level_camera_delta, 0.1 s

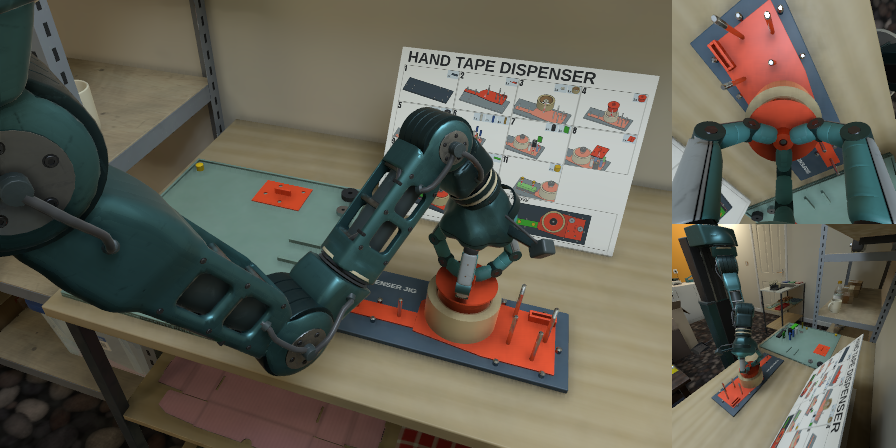R 177 528 519, 0 100 -2, -99 -1 -17, 16, tips 0 -17 136, 14 8 136, -14 8 136. Base. Camera 614, -1 63 78, 100 1 0

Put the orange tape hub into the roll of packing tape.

R500515500500500500485t500511492i485490487m516491488 B500500500
